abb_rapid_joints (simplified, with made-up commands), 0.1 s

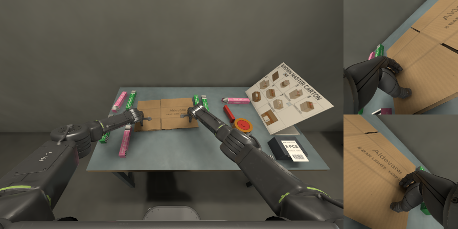R joints 51 7 -58 34 25 -38 37, 672 -123 26, 1 0 -100, 100 1 1, 53, tips 13 10 105, 18 73 105, 3 78 105, -10 74 102, -23 75 92. L joints 59 24 -93 52 35 -38 69, 644 199 21, 0 0 -100, -99 -15 0, 52, tips 13 -10 105, 18 -73 105, 3 -76 106, -10 -74 102, -23 -76 91. Torso joints 800. Base. Head 0 50. Camera 130 0 706, 64 0 -77, 0 -100 0
T_ROB_R: MoveAbsJ [50.6,7.0,-58.2,34.2,25.0,-37.8,36.7], v10, fine, tool0;
T_ROB_R: g_MoveTo 52.7;
T_ROB_R: Set_thumb [12.7,10.4,105.0];
T_ROB_R: Set_index [18.2,73.5,105.2];
T_ROB_R: Set_middle [3.3,77.8,105.3];
T_ROB_R: Set_ring [-10.3,73.6,101.8];
T_ROB_R: Set_little [-23.2,75.3,91.6];
T_ROB_L: MoveAbsJ [58.9,24.1,-93.3,52.4,35.0,-38.1,69.2], v10, fine, tool0;
T_ROB_L: g_MoveTo 52.4;
T_ROB_L: Set_thumb [12.9,-9.6,104.7];
T_ROB_L: Set_index [17.9,-73.2,105.3];
T_ROB_L: Set_middle [3.5,-75.9,105.5];
T_ROB_L: Set_ring [-10.4,-74.0,102.2];
T_ROB_L: Set_little [-23.4,-75.6,91.4];
Set_torso [800.2];
Set_base [0.0,0.0,0.0];
Set_head [-0.1,49.9];

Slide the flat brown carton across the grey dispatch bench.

T_ROB_R: MoveAbsJ [46.0,12.5,-58.9,47.1,21.1,-42.9,42.6], v600, fine, tool0;
T_ROB_R: g_MoveTo 58.1;
T_ROB_R: Set_thumb [12.7,4.2,105.0];
T_ROB_R: Set_index [18.2,73.7,105.2];
T_ROB_R: Set_middle [3.3,74.4,106.3];
T_ROB_R: Set_ring [-10.3,73.8,101.8];
T_ROB_R: Set_little [-23.2,75.3,91.9];
T_ROB_L: MoveAbsJ [57.6,27.5,-93.2,59.5,31.0,-40.6,73.2], v300, fine, tool0;
T_ROB_L: g_MoveTo 54.5;
T_ROB_L: Set_thumb [12.9,-5.1,104.7];
T_ROB_L: Set_index [17.9,-73.0,105.3];
T_ROB_L: Set_middle [3.5,-72.4,105.6];
T_ROB_L: Set_ring [-10.4,-73.1,102.2];
T_ROB_L: Set_little [-23.4,-75.4,91.5];
Set_torso [799.3];
Set_base [-0.1,0.0,0.0];
